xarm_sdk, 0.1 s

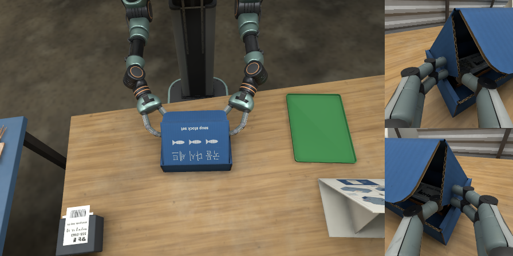R 513 -116 108, 84 46 -28, 48 -88 1, 2, tips 0 -8 146, 12 12 147, -12 9 147. L 516 113 105, 83 -48 -28, -50 -87 -1, 2, tips 0 10 145, 12 -12 148, -12 -8 147. Base. Camera 904 24 922, -44 -4 -90, 1 100 -5
right.set_servo_cartesian([512.7, -116.3, 107.7, 178.8, -73.7, 29.6])
right.set_gripper_position(10)
right.move_thumb(0.0, -7.8, 145.8)
right.move_index(11.5, 12.4, 147.2)
right.move_middle(-11.5, 9.3, 147.2)
left.set_servo_cartesian([515.8, 112.9, 105.4, -178.9, -73.5, -31.2])
left.set_gripper_position(17)
left.move_thumb(0.0, 9.9, 145.2)
left.move_index(11.5, -11.6, 147.6)
left.move_middle(-11.5, -7.7, 147.1)
base.move(0.0, 0.0, 0.0)

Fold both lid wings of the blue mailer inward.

right.set_servo_cartesian([513.2, -113.9, 103.9, 179.8, -73.0, 29.5])
right.set_gripper_position(22)
right.move_thumb(0.0, -9.8, 145.8)
right.move_index(11.5, 14.4, 147.2)
right.move_middle(-11.5, 11.3, 147.2)
left.set_servo_cartesian([516.5, 111.1, 102.9, -180.1, -73.0, -30.7])
left.set_gripper_position(0)
left.move_thumb(0.0, 0.6, 141.1)
left.move_index(11.5, 0.5, 143.4)
left.move_middle(-11.5, 2.3, 142.9)
base.move(0.0, 0.1, 0.0)
